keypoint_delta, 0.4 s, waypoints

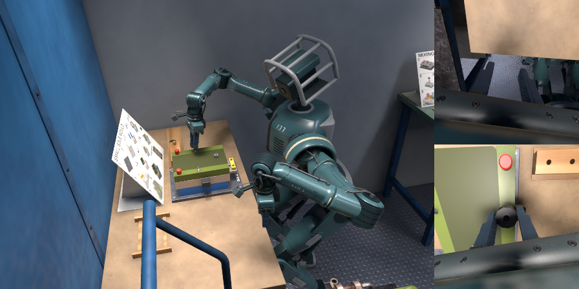R -171 854 1301, -13 99 -5, -35 0 94, 35. L 84 834 814, 0 100 0, 0 0 100, 42. Base. Camera 1818, -5 55 83, 100 8 0

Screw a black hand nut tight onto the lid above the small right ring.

R500509500488500533512500468 L500500500 B500500500
